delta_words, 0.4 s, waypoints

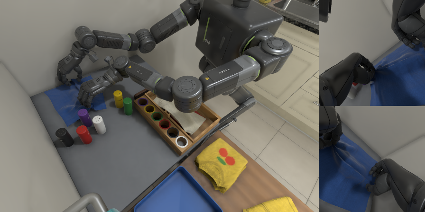R -362 570 576, -9 99 6, -77 -3 -63, 31, tips 15 24 124, 21 70 125, 4 70 125, -13 70 122, -28 72 109. L -266 562 450, -39 87 -30, 70 49 52, 0, tips 15 -48 120, 19 -60 126, 4 -55 124, -13 -52 122, -27 -54 110. Base. Camera 608, 6 78 62, 100 -8 0

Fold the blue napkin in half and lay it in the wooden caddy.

R up 4 open 2t500499500i500501500m500501500r500501500l501501500 L right 1 up 18 away 1 tipnear 1 tipleft 2t503479488i500520492m501506497r500500500l500500500 B500500500
